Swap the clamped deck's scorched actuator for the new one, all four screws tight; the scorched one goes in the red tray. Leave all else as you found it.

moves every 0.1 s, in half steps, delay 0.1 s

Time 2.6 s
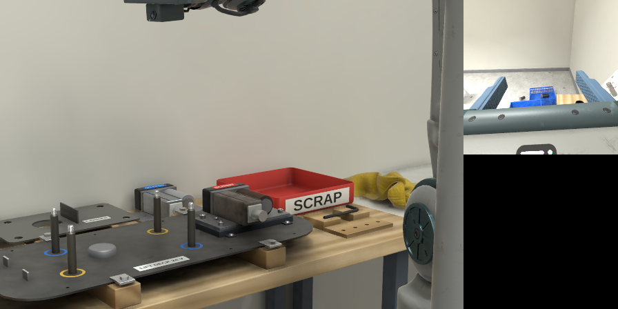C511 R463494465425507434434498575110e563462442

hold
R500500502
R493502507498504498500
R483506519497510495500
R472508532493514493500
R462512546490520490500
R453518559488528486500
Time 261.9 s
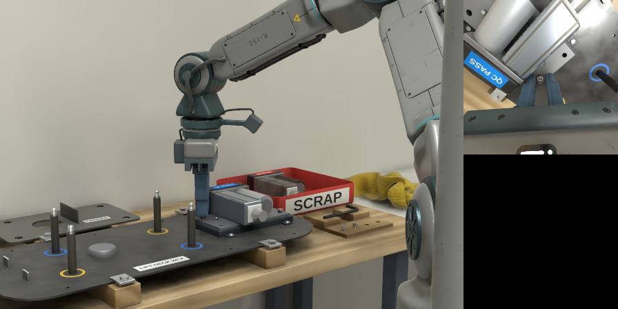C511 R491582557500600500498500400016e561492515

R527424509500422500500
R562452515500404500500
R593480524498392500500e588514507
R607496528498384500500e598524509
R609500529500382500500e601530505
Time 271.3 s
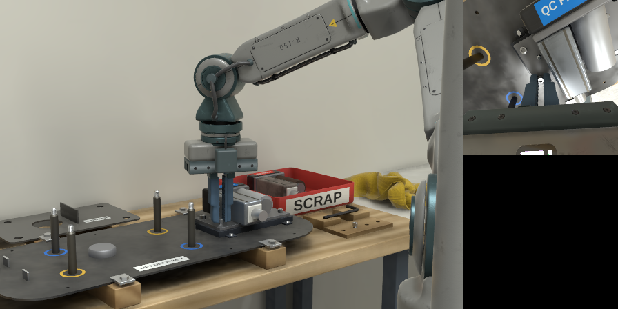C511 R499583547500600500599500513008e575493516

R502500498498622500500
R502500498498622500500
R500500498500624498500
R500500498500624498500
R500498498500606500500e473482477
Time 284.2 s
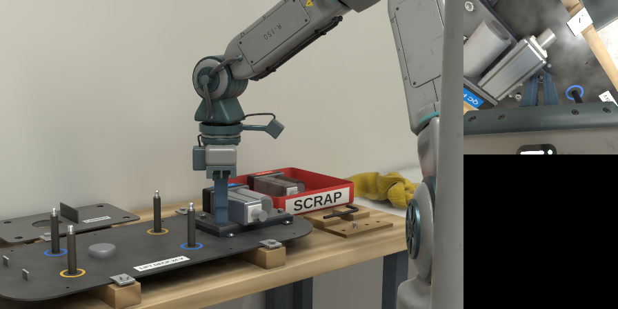C511 R499584547500600500503500400008e563482504

hold
hold
hold
R500498500500450500510
R500496500500400500505
R502498500500380500500
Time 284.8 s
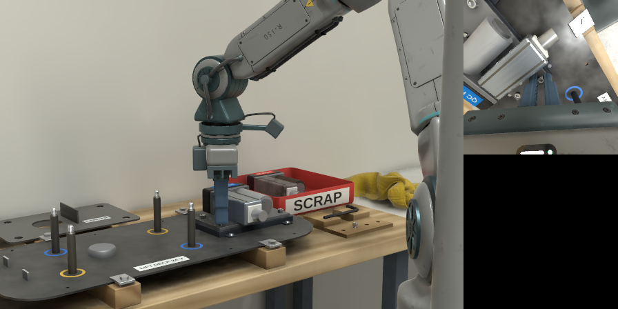C511 R499584547500600500516500401018e563483505

R502500500500378500500e537530535
R500502500500376500500
R500502500500378500500
R500500500500378500500
R500500500500378500500e533542534
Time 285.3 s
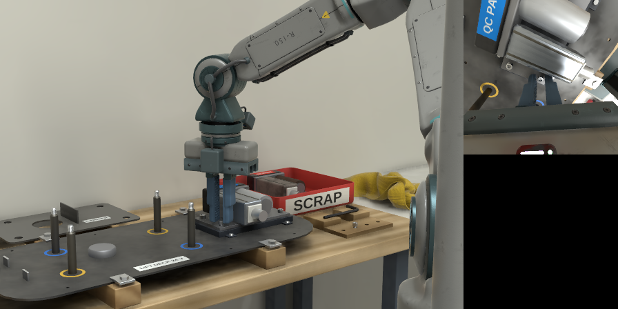C511 R499584547500600500596500471013e572490514

R500500500500376500500
R500502500500376500500
R500500500500378500500
R500500500500378502500e525548531
R500500500498378502500
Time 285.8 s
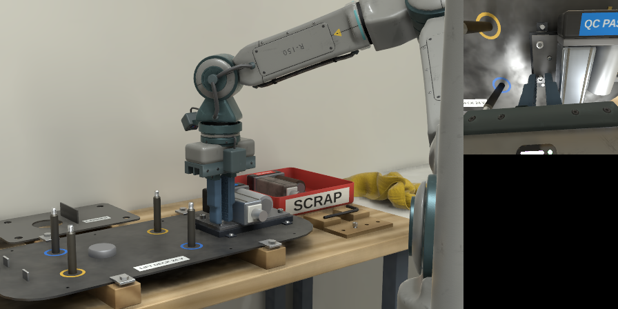C511 R499583547500600500568499574013e579501522

R500502500500378500500
R500502500500378500500e514546527
R500502498500376500500
R500500500500376500500
R500500500500378500500e509544520
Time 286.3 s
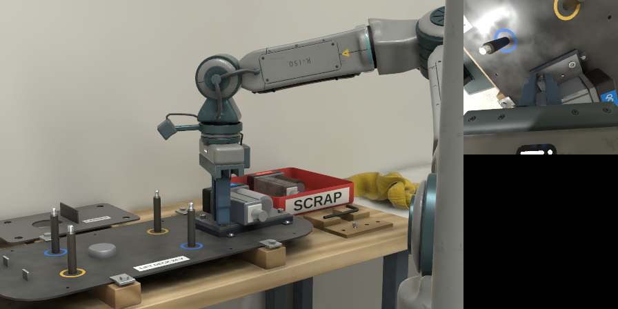C511 R499584547500600500463500593013e584513529

R500500500500378500500
R502502500500378500500
R500500498500376500500e504540515
R498500500498376500500
R500500502500378500500e500542514
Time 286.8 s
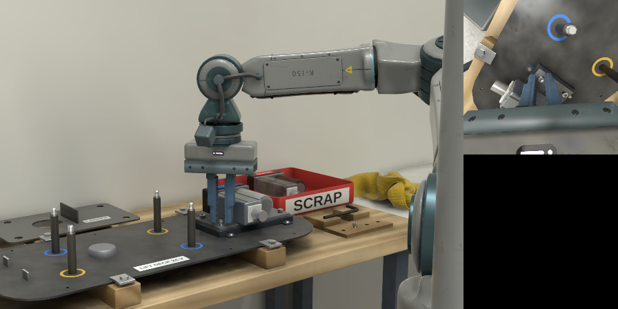C511 R499583547500600500400500507013e586524533

R500500500500378500500
R500500500500376500500
R500500500500384500487e498530510
R500500500500428500500
R500502500500472500500
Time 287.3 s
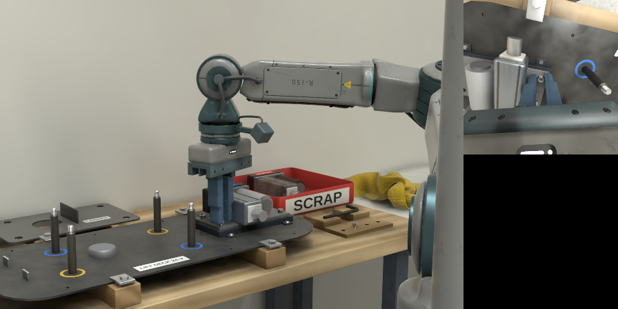C511 R499583548500600500449500414009e586533537

hold
R500502500500508500500
R500502500500552500500
R500502500500596500500e499478494
R500502500500618500500
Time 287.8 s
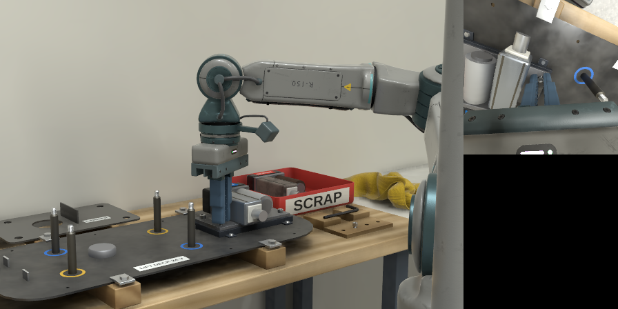C511 R499583548500600500447500415009e586533537

R500502500498622500500
R502502500500624500500e500466488
R502502500500624498500
R502502500500624498500
R502500500500624500500e496462485
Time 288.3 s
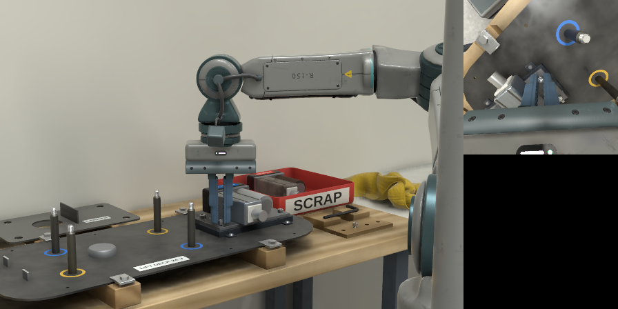C511 R499583547500600500400500509009e586524534

R502500500500624500500
R502500500500622498500
R502500500500622498500e491458480
R502500500500624498500
R502500500500624500500
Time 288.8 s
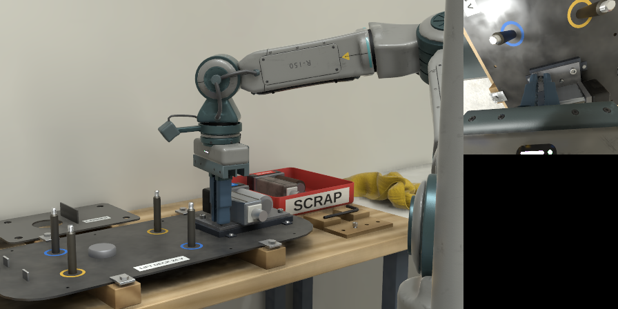C511 R499584547500600500465500594009e584513529

R502500498500622498500e486456475
R502500498500622498500
R502500498498624498500
R502500498500624500500
R502500498500622498500e476458472
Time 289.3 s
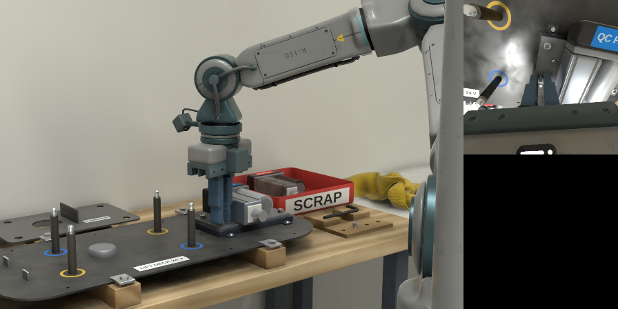C511 R499584547500600500569500572009e580502522

R502500498498622498500
R502500498498624500500
R502500500500624500500
R502500500500622498500
R502498500500622498500e467468468
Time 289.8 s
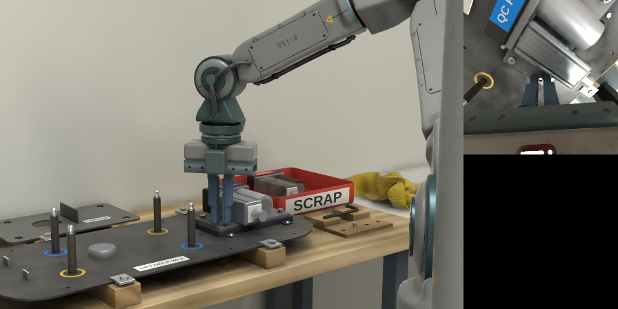C511 R499584547499600500595501468008e573491514

R502498500500622498500
R502498500500622498500
R502498500500606498500
R502498498500524498500
R502498498500434500510e521514520
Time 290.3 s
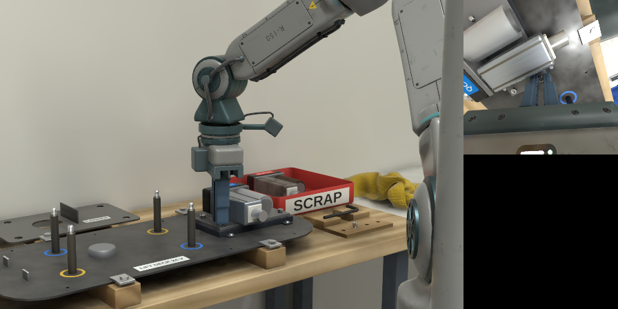C511 R499584547500600500518500402008e564483506

R502498498498386500505
R502500500500376500500
R498502500500376500500
R500500500500378500500e533538534
R500500500500378500500
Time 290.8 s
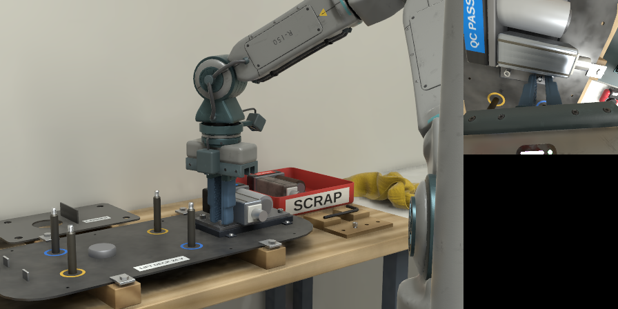C511 R499584547500600500587500450013e571489512

R500500500500376500500
R500500500500376500500
R500502502500378502500e528548535
R500502500500378502500
R500500500500378500500
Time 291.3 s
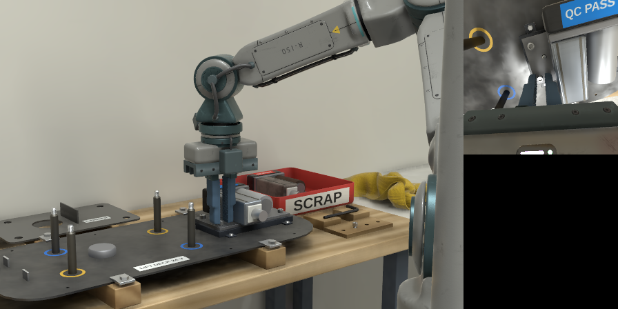C511 R499584547500600500582500557013e579499521

R500500500500378500500e517546529
R500502500500378500500
R500502500500376500500
R498500500500376500500e512548522
R500500500500378500500
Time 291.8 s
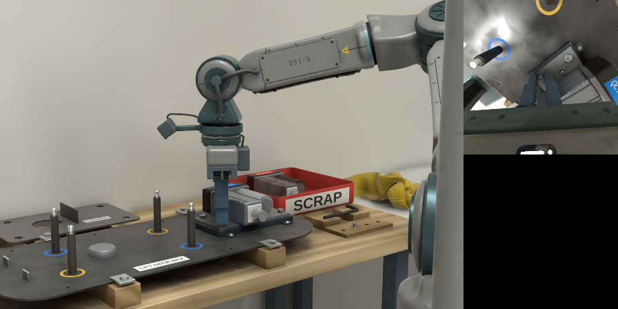C511 R499584547500600500484500599013e584511528

R502502500498378500500
R500500498500376500500e507544519
R498500500500376500500
R500500500500378500500
R500500500500378500500e502536513
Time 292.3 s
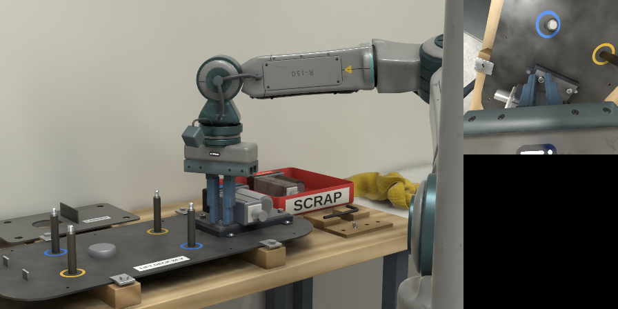C511 R499584547500600500404500529013e586523533

R500500500500378500500
R500502500498376500500e502540513
R500500500500376500500
R500500500500386500500e498532510
R500500500500428500500
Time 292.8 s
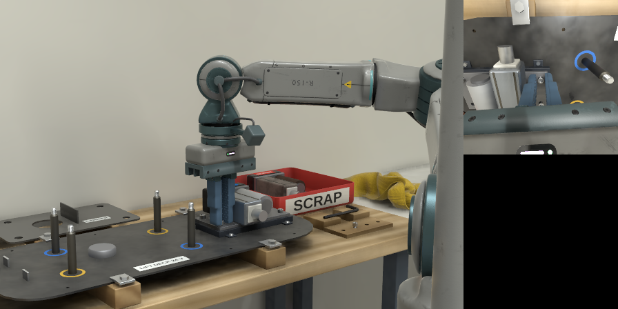C511 R499584548500600500433500426013e586532536

R500500500500472500500
R500500500
hold
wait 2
R500502500
hold
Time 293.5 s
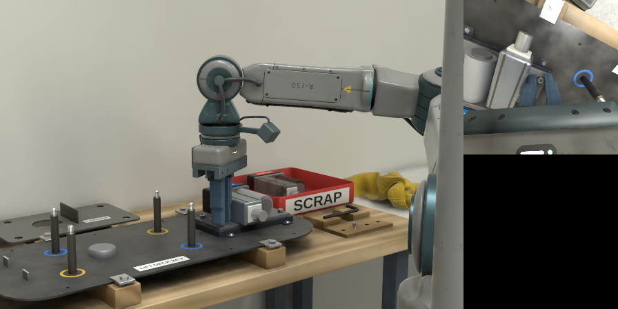C511 R499584548500600500460500408013e586535537

hold
hold
R500500500500500500487
hold
hold
hold
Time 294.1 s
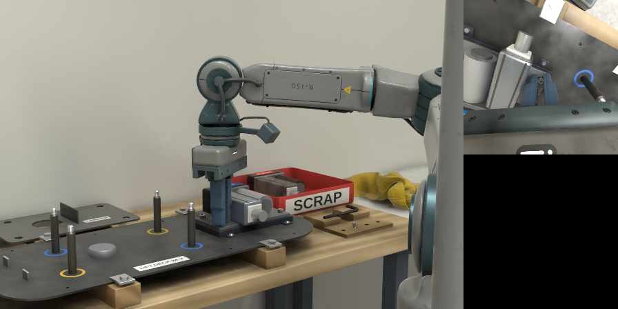C511 R499584548500600500460500409009e586535537

R500500500500526500500
R500500500500574500500
R500500500500610500500e501474492
R500500500500622500500
R502500500500622500500e500468490
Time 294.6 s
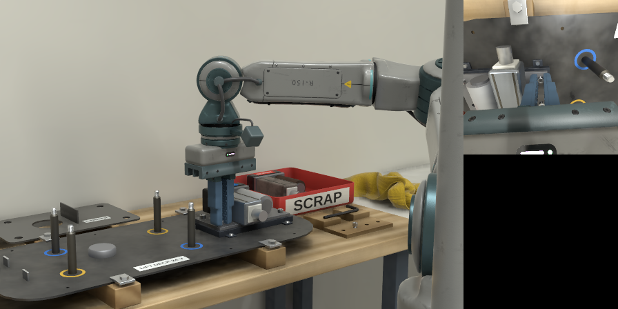C511 R499584548500600500416500445009e586531536

R502500500500622498500
R502500500500624498500e498464487
R502500500500624498500
R502500500500622500500
R502500500500622500500e495462483
